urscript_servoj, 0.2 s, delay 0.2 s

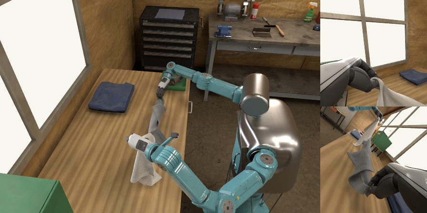R joints 99 37 -75 7 131 -92 -94, 640 -411 929, 14 27 -95, 41 86 30, 0, tips 16 42 123, 21 55 125, 4 57 125. L joints 103 52 -40 74 94 -70 26, 634 296 1243, 25 -68 -70, -93 3 -36, 0, tips 17 -40 124, 22 -55 125, 6 -56 124. Torso joints 210. Base. Camera 447 947 1979, 11 -76 -64, -99 -15 1
servoj([1.7200, 0.6377, -1.3086, 0.1245, 2.2943, -1.6082, -1.6403]) # right
rq_move(255) # right
set_thumb([0.016, 0.042, 0.123]) # right
set_index([0.021, 0.055, 0.125]) # right
set_middle([0.004, 0.057, 0.125]) # right
servoj([1.7994, 0.9026, -0.7061, 1.2958, 1.6396, -1.2260, 0.4600]) # left
rq_move(255) # left
set_thumb([0.017, -0.040, 0.124]) # left
set_index([0.022, -0.055, 0.125]) # left
set_middle([0.006, -0.056, 0.124]) # left
set_torso([0.210])
set_base([0.000, 0.000, 0.0000])

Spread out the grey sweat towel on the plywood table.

servoj([1.7210, 0.6359, -1.3089, 0.1200, 2.2938, -1.6098, -1.6420]) # right
set_thumb([0.021, 0.077, 0.103]) # right
set_index([0.019, 0.031, 0.113]) # right
set_middle([0.005, 0.044, 0.119]) # right
servoj([1.8182, 0.9013, -0.6986, 1.2559, 1.6490, -1.2512, 0.4302]) # left
set_thumb([0.021, -0.077, 0.103]) # left
set_index([0.019, -0.030, 0.112]) # left
set_middle([0.005, -0.044, 0.118]) # left
